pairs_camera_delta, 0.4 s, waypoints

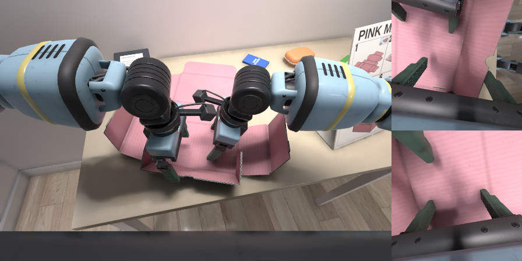R 49 30 532, -27 51 82, 15 -82 55, 89. L -38 57 459, 17 58 80, -15 81 -56, 110. Base. Head 0 56. Camera 1273, 0 -56 -83

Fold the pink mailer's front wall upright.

R: position x=+0 y=+11 z=+13 rotation rx=-0.5 ry=+0.0 rz=-0.6 grip=+1 | L: position x=+4 y=-25 z=+20 rotation rx=-2.4 ry=-0.5 rz=+0.2 | base forward=+0 left=+0 turn_left=+0.0 | head pan=+0.1 tilt=+0.0
